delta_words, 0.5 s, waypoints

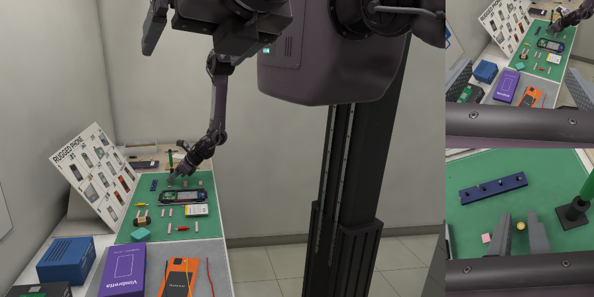R -227 538 1122, -73 67 11, 14 0 99, 17. L -34 6 385, -44 45 77, 89 13 43, 110. Base. Camera 562, 0 34 94, 100 0 0

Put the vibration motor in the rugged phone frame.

R down 2 close 3 L right 0 B500500500
